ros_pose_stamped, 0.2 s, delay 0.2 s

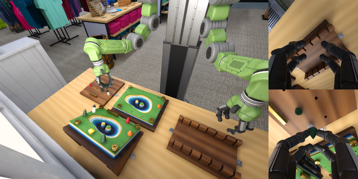R 522 -268 100, 9 14 -99, -86 51 0, 12, tips 19 -14 147, 18 14 147, -18 9 145, -18 -9 145. L 475 390 131, 0 -1 -100, 67 74 0, 34, tips 18 25 147, 18 -25 147, -18 -24 146, -18 24 146. Base. Camera 873 235 622, -55 -44 -71, -54 83 -10
right_pose: {position: {x: 0.5216, y: -0.2676, z: 0.0999}, orientation: {x: -0.495, y: 0.865, z: 0.041, w: 0.073}}
right_gripper: {position: 0.0115}
right_thumb: {thumb_x: 0.0185, thumb_y: -0.0137, thumb_z: 0.1466}
right_index: {index_x: 0.0184, index_y: 0.0138, index_z: 0.1468}
right_middle: {middle_x: -0.0184, middle_y: 0.0094, middle_z: 0.1453}
right_ring: {ring_x: -0.0184, ring_y: -0.0088, ring_z: 0.1453}
left_pose: {position: {x: 0.4746, y: 0.3901, z: 0.1308}, orientation: {x: 0.359, y: 0.933, z: -0.003, w: 0.000}}
left_gripper: {position: 0.0335}
left_thumb: {thumb_x: 0.0181, thumb_y: 0.0246, thumb_z: 0.1465}
left_index: {index_x: 0.0184, index_y: -0.0249, index_z: 0.1466}
left_middle: {middle_x: -0.0184, middle_y: -0.0242, middle_z: 0.1462}
left_ring: {ring_x: -0.0184, ring_y: 0.0242, ring_z: 0.1465}
base: {forward: 0.0000, left: 0.0000, turn_left: 0.000}

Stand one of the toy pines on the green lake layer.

right_pose: {position: {x: 0.5582, y: -0.1309, z: 0.1002}, orientation: {x: -0.393, y: 0.915, z: 0.035, w: 0.083}}
right_gripper: {position: 0.0000}
right_thumb: {thumb_x: 0.0185, thumb_y: -0.0108, thumb_z: 0.1454}
right_index: {index_x: 0.0184, index_y: 0.0091, index_z: 0.1447}
right_middle: {middle_x: -0.0184, middle_y: 0.0098, middle_z: 0.1448}
right_ring: {ring_x: -0.0184, ring_y: -0.0092, ring_z: 0.1448}
left_pose: {position: {x: 0.4747, y: 0.3898, z: 0.1309}, orientation: {x: 0.359, y: 0.933, z: -0.003, w: 0.001}}
left_gripper: {position: 0.0332}
left_thumb: {thumb_x: 0.0185, thumb_y: 0.0249, thumb_z: 0.1465}
left_index: {index_x: 0.0184, index_y: -0.0246, index_z: 0.1465}
left_middle: {middle_x: -0.0184, middle_y: -0.0238, middle_z: 0.1462}
left_ring: {ring_x: -0.0184, ring_y: 0.0243, ring_z: 0.1464}
base: {forward: 0.0001, left: 0.0000, turn_left: 0.000}
